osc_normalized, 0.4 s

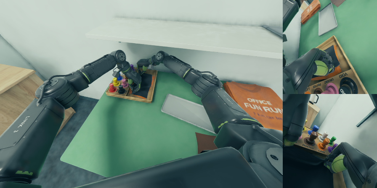R 690 -129 43, 18 21 -96, 65 71 27, 0, tips 20 33 124, 23 47 125, 6 42 123, -10 43 56, -22 42 51. L 531 -55 39, 6 16 -98, 32 93 17, 0, tips 20 -47 122, 23 -62 123, 6 -46 125, -10 -43 56, -22 -41 51. Base. Head -12 50. Camera 99 -17 499, 63 -13 -77, -21 -98 0

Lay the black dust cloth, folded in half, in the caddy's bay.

[0.004, 0.013, -0.021, 0.000, 0.000, 0.000, 1.00, 0.000, 0.000, 0.000, 0.000, 0.000, 0.000, 0.000, 0.000, 0.000, 0.000, 0.000, 0.000, 0.000, 0.000, 0.000, 0.004, 0.009, -0.018, 0.035, -0.011, -0.002, 1.00, 0.000, 0.000, 0.000, 0.000, 0.000, 0.000, 0.000, 0.000, 0.000, 0.000, 0.000, 0.000, 0.000, 0.000, 0.000, 0.000, 0.000, 0.000, 0.000, 0.000]
